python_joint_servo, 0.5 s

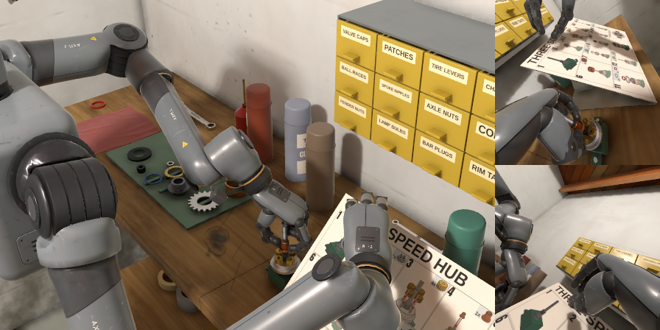R joints -11 22 41 120 109 -71 -57, 472 -359 1131, 62 55 -56, 40 39 83, 12, tips 17 32 124, 25 61 124, 6 61 124, -14 61 121. L joints 83 24 -96 104 42 -45 64, 452 -197 984, 1 0 -100, -56 83 -1, 6, tips 17 -29 107, 25 -60 109, 6 -45 67, -13 -41 60. Torso joints 755. Base. Camera -139 -918 1780, 48 68 -54, 80 -60 -5
right.servo_j([-0.184, 0.382, 0.708, 2.097, 1.905, -1.241, -0.987])
right.gripper.move(0.012)
right.move_thumb(0.017, 0.032, 0.124)
right.move_index(0.025, 0.061, 0.124)
right.move_middle(0.006, 0.061, 0.124)
right.move_ring(-0.014, 0.061, 0.121)
left.servo_j([1.445, 0.422, -1.684, 1.822, 0.737, -0.780, 1.114])
left.gripper.move(0.006)
left.move_thumb(0.017, -0.029, 0.107)
left.move_index(0.025, -0.060, 0.109)
left.move_middle(0.006, -0.045, 0.067)
left.move_ring(-0.013, -0.041, 0.060)
torso.move(0.755)
base.move(0.000, 0.000, 0.000)

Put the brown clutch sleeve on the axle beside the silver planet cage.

right.servo_j([-0.182, 0.387, 0.712, 2.105, 1.905, -1.238, -0.975])
right.move_thumb(0.017, 0.032, 0.123)
right.move_index(0.025, 0.061, 0.125)
right.move_middle(0.006, 0.061, 0.125)
left.servo_j([1.439, 0.418, -1.698, 1.814, 0.719, -0.768, 1.127])
left.gripper.move(0.003)
left.move_thumb(0.017, -0.031, 0.107)
left.move_index(0.025, -0.056, 0.107)
left.move_ring(-0.013, -0.041, 0.059)
torso.move(0.750)
